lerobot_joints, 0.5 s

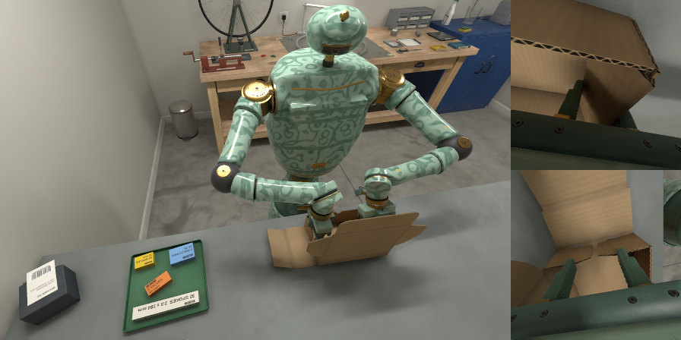R joints 75 31 -84 106 107 -109 21, 427 -111 83, 0 0 -100, -100 4 0, 62. L joints 72 33 -97 115 70 -100 119, 443 119 36, 42 6 -91, 0 100 7, 37. Torso joints 374. Base. Camera 808 -357 824, -69 9 -72, 16 99 -3
{"right_j1.pos": 75.2, "right_j2.pos": 31.3, "right_j3.pos": -84.3, "right_j4.pos": 105.8, "right_j5.pos": 107.3, "right_j6.pos": -109.5, "right_j7.pos": 21.1, "right_grip.pos": 56, "left_j1.pos": 72.5, "left_j2.pos": 32.7, "left_j3.pos": -97.3, "left_j4.pos": 115.0, "left_j5.pos": 69.8, "left_j6.pos": -100.5, "left_j7.pos": 119.4, "left_grip.pos": 34, "t1.pos": 374.1, "forward.pos": 0.0, "left.pos": 0.0, "turn_left.pos": 0.0}

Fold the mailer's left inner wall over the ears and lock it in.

{"right_j1.pos": 75.3, "right_j2.pos": 31.2, "right_j3.pos": -84.4, "right_j4.pos": 105.8, "right_j5.pos": 107.5, "right_j6.pos": -109.5, "right_j7.pos": 21.2, "right_grip.pos": 56, "left_j1.pos": 72.0, "left_j2.pos": 33.3, "left_j3.pos": -97.3, "left_j4.pos": 114.8, "left_j5.pos": 69.2, "left_j6.pos": -99.8, "left_j7.pos": 118.5, "left_grip.pos": 21, "t1.pos": 373.8, "forward.pos": 0.1, "left.pos": -0.1, "turn_left.pos": 0.0}
